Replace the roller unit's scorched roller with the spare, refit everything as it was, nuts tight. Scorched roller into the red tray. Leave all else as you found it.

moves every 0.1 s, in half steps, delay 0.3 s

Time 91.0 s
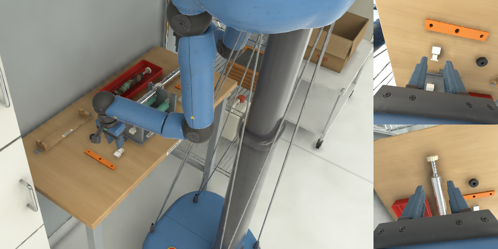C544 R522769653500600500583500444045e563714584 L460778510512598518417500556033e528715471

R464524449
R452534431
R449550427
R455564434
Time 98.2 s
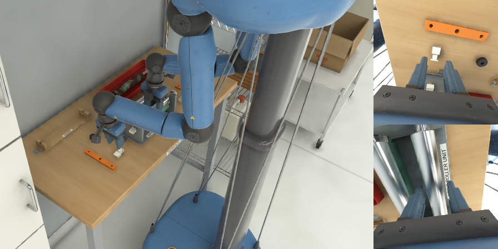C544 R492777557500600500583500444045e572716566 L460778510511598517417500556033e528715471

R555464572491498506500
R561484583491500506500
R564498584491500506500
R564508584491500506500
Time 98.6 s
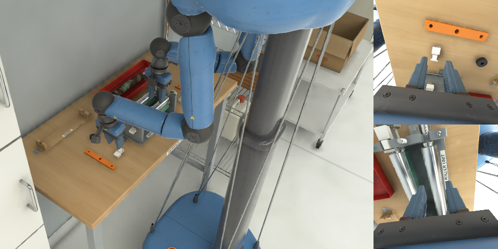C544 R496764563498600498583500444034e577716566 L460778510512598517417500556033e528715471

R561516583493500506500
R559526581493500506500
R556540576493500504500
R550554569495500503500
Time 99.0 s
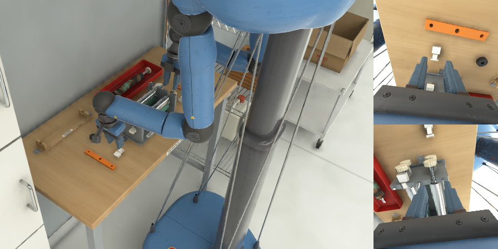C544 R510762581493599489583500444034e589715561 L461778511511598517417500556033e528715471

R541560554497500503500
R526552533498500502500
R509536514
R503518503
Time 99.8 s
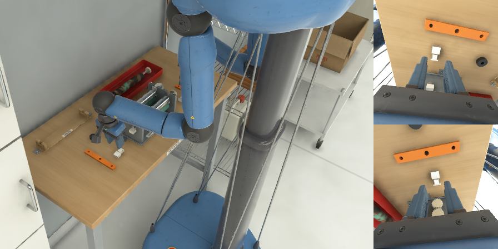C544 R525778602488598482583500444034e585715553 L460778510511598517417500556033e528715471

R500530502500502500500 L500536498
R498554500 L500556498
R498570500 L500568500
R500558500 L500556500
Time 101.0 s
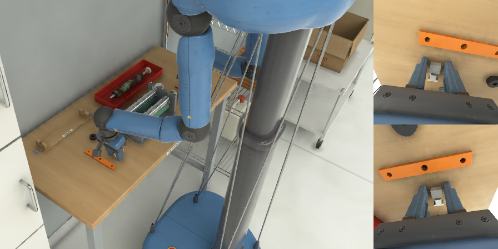C544 R525795602488598483583500444034e583715555 L460795510512598517417500556033e525715472

hold
hold
hold
R500500500500500500490 L500500500500500500490
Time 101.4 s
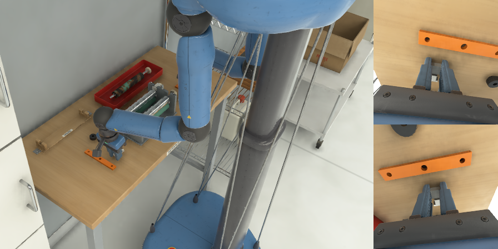C544 R525794602488598483583500444019e583715555 L460795510512598517417500556018e525715472

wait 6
R500486500 L500484500
R500468500 L500468500
R500448500 L500446500
R500430498 L502428500
R494420491502500498500 L506418509498500500500
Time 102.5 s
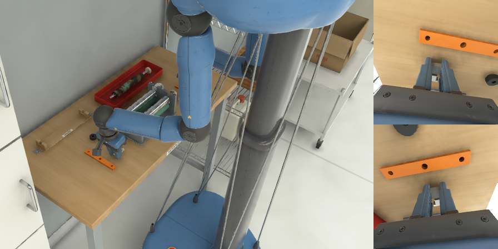C544 R525792602488598483583500444019e584715555 L460792510512598517417500556018e525715472

R485418481505500495500 L515420519495500503500
R472430465508500492500 L527432539489500507500
R458444448512500491500 L537446557486500509500
R450462439516500488500 L543460566484502510500
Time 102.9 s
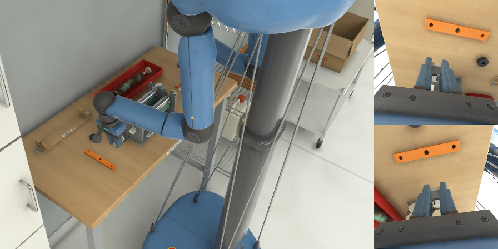C544 R524777601489598484582500443019e586714553 L461776512511598516417500556018e528715471

R450476441516500488500 L543474564486502509500
R461490455510500492500 L532490550489500507500
R475500473505500495500 L520502533493500504500
R489504486 L509504514
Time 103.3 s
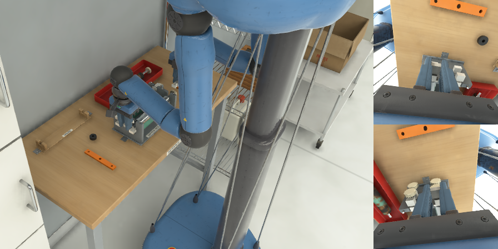C544 R515766590497600496582500443019e589714558 L470766524503600505418500557018e526715466

hold
hold
R500498500
R500500500 L500502502
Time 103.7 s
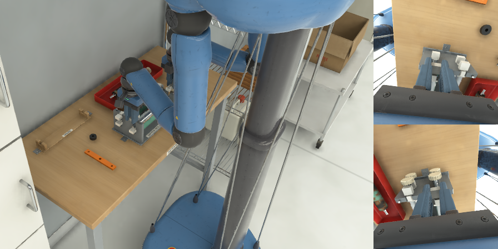C544 R510766585500600499582499443019e587715562 L473766529500600500418500557018e521715466

R500508500 L498508502500498500500
R500518500502498500500 L498516502
R500522500 L500524500
R500524500 L500526498
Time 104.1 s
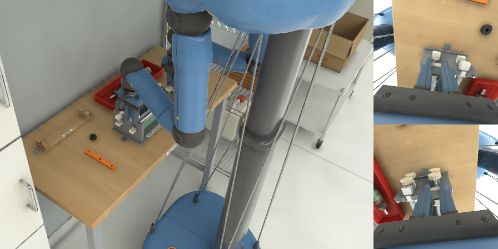C544 R511766584500600499582500443019e587715562 L473766529500600500418500557018e521715466

R500524500 L500524498
R500520500 L502520500
R502510498 L502512500
hold
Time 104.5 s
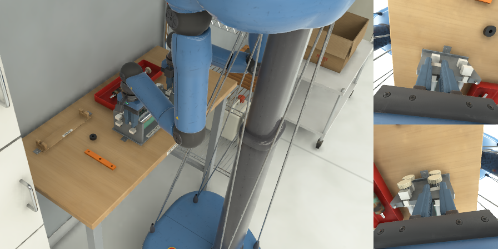C544 R511771584500600500583500444019e587715562 L473771529500600500417500556018e521715466

hold
hold
L500500500500500500500
hold
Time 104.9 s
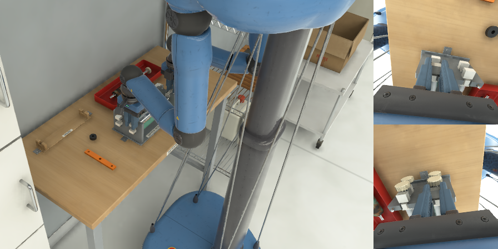C544 R511773584500600500583500444019e587715562 L473773529500600500417500556018e521715466

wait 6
R502502500500500500515 L500500500500500500515
hold
hold
hold
hold
hold
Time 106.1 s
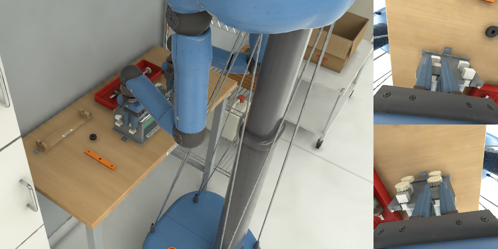C544 R511773584499600500583501444019e588715562 L473773529500600500417500556018e521715466

hold
R498498500
R498494500 L500496500
R500480500 L500482500
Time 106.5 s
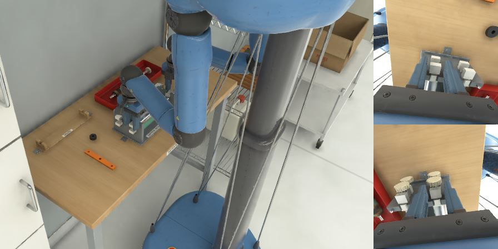C544 R511773584500600500583500444034e588715562 L473773529500600500417500556033e521715466

R500464500 L502466502
R500450502 L502450500498500500500
R503448505500506500500 L497446497498494500500
R512468518500528500500 L484468485500474500500
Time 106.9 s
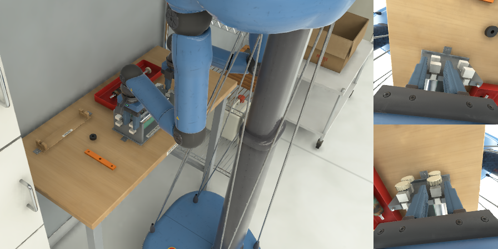C544 R511771584500600500583500444034e588715562 L473771529500600501417500556033e521715466

R521496532500550498500 L469496472500450500500
R530516543498568498500 L459516462500432500500
R536526549500578500500 L454526457500422500500
R536532553502582500500 L451532456500418500500
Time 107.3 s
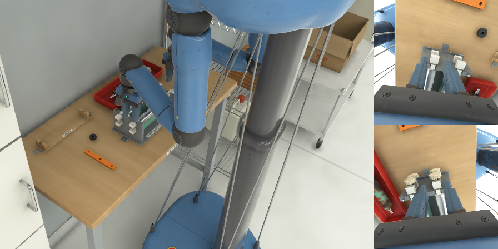C544 R512762586499600500577501437034e587715562 L472762528500600500413500549033e521715466

R536534553502582500500 L451534456498418500500
R536536553500582500500 L451536456498418500500
R536538553500580500500 L449538456500418502500
R534538552502578500500 L452538457500420502500
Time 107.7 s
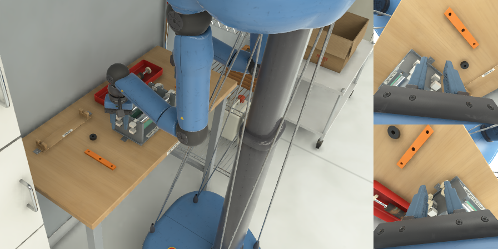C544 R519767597500600500531500405034e588715558 L462767519500600501400500494033e523715469

R531534546502572498500 L456534461498428500500
R524526534502554498500 L467524471498448500500
R515516521502534500500 L480516482500468502500
R507506511500516500500 L492508492500484500500
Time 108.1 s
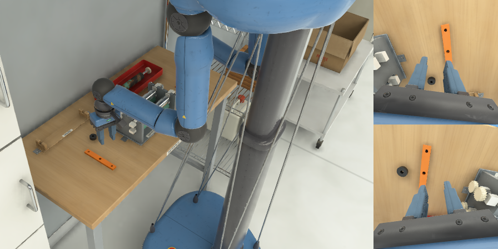C544 R527775608499600499470499404034e586715555 L451775509500600501423500437033e522716472

R503502503500504500500
hold
hold
R500514498 L500514500
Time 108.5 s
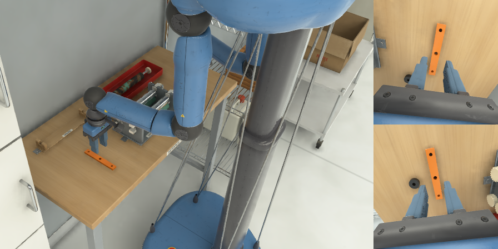C544 R530779614500600499444499417034e584715555 L446779505500600500444500417033e520716474

R500532498 L500532500
R500554500 L500554500
R500568500 L500568500
R500558500 L500558500
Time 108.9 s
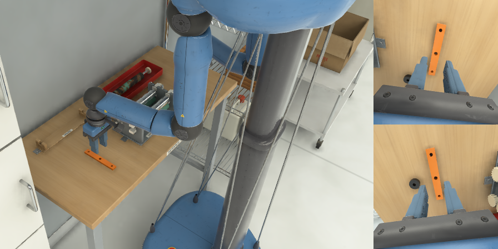C544 R530779614500600500444500417034e584715555 L446779505500600500444500417033e519716474

R500536500 L500536500500502502500
R500516500 L500516500
hold
hold
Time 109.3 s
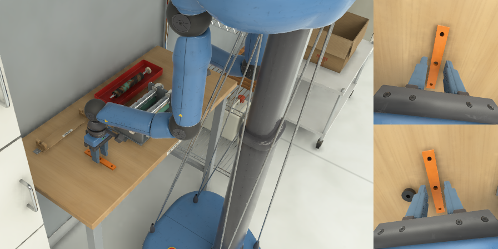C544 R531792613500600500444500417034e583715556 L446792505501600500444500417033e518716475

R502498500500500500477 L502498500500500500477
hold
L500500500
hold
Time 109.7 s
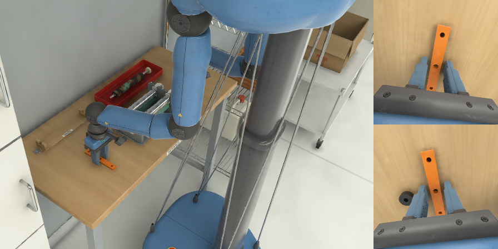C544 R530795613500600500444500417034e582715556 L446795505500600500443500418033e517716475

hold
hold
hold
hold
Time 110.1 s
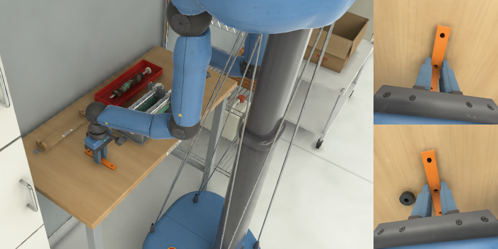C544 R531795613500600500444500417019e582715556 L446795505500600500443500418019e518716475

R500484500 L500484500
R500462500 L500464500
R500438500 L500440500
R497422497 L503422503
R484416485 L512414518
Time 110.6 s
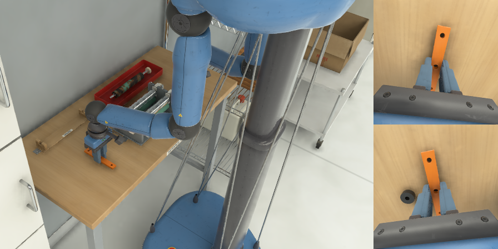C544 R531793614500600500444500417019e583715556 L446793505500600500443500418019e518716475

R469420470 L524420534
R452432451 L539432555
R438446440 L549446571
R430458434 L554458578
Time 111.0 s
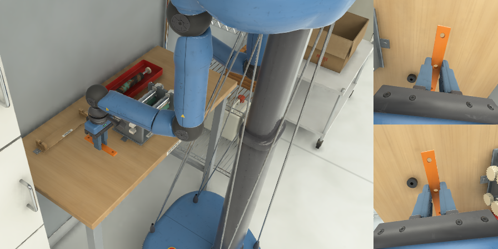C544 R528776611500600500444500417019e585715555 L448776508499600500443500418019e520716474

R427466430 L555466582
R427472428 L556472584
R429480432 L555480580502498498500
R446492449 L542492560
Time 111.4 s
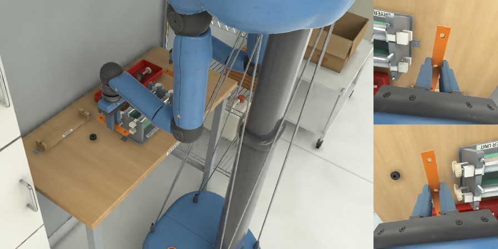C544 R515764598500600501444501417019e585715559 L459765523499600500443499418019e520716472

R466502467 L525502539
R484504483 L512504518
R494500493
hold
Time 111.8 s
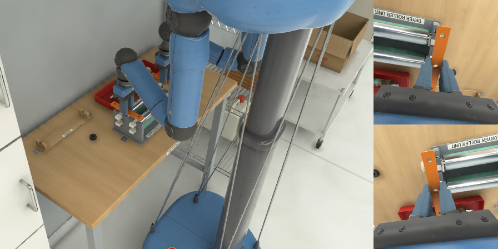C544 R503761586500600500444501417019e578716565 L468761537500600500443500418019e515716474

hold
R498510502 L500508502
R498520502500502500500 L498518502
R500524502 L500524502
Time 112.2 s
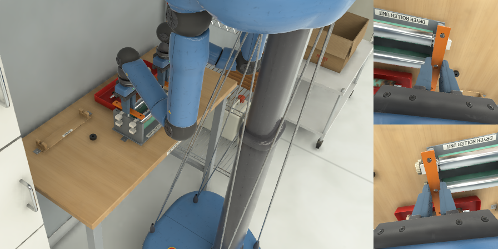C544 R501762584500600500444500417019e577716565 L470762539500600500444500417019e515716474

R500524500 L500524500
R500524500 L500524500
R502520500 L500520500
R502512500 L502510500
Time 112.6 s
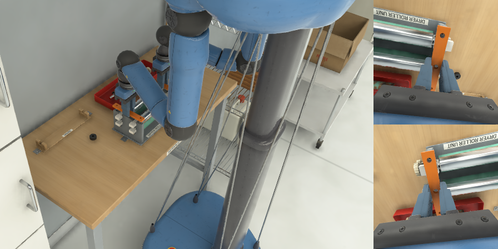C544 R500766585500600500443500418019e577716565 L469766539500600500444500417019e515716474

hold
R500502500
L500502500
R500500500
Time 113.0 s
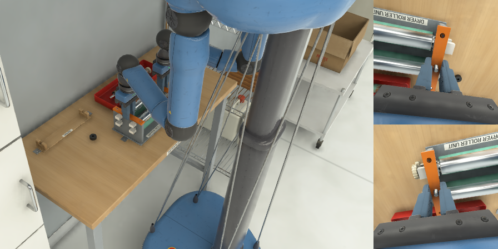C544 R500769584500600500443500418019e578716565 L469769539500600500443500418019e515716474

hold
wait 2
R500500500500500500515 L500502500500500500515
hold
hold
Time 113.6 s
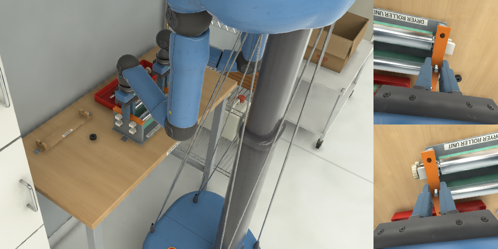C544 R500769584500600500443500418019e578716565 L469769539500600500443500418019e515716474

hold
R500498500
R500486500 L500490500
R502472502 L500480500
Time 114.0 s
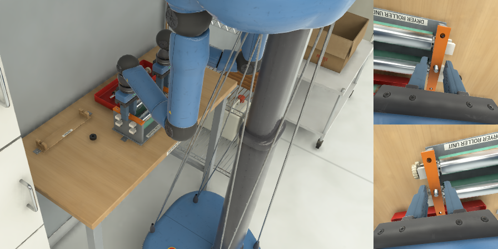C544 R500769584500600500443500418034e578716565 L469770539500600500443500418034e515716474

R516468517 L493468497
R535472537 L483460496
R552490558 L459472493
R563510572 L438494489
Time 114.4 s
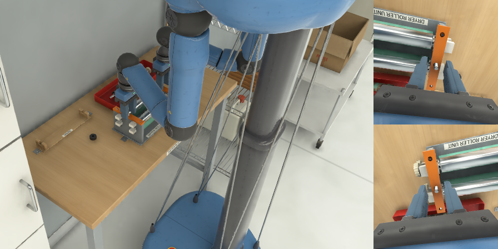C544 R501765585500600500443500417034e578716565 L469767539500600500443500418034e515716474

R568524577 L427516485
R568532577 L425528484
R568536575 L427536484
R566538574 L429542483
